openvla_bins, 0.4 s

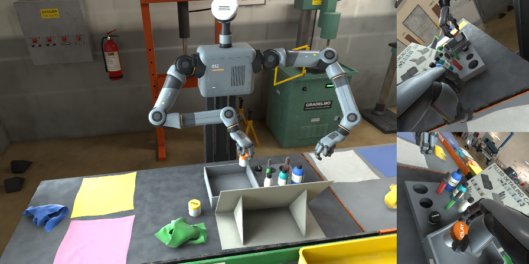R 226 117 1410, 3 87 49, 63 37 -68, 37, tips 17 16 123, 26 71 125, 6 69 125, -14 43 56. L 626 116 1432, 4 87 49, 95 -18 24, 44, tips 17 -16 124, 26 -77 125, 6 -77 124, -13 -41 66. Base. Camera 1782, -4 -87 -50

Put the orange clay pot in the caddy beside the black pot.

186 120 142 128 114 120 59 128 128 128 128 128 128 128 128 128 128 128 128 128 128 128 128 128 128 117 128 128 128 128 128 128 128 128 128 128 128 128 128 128 128
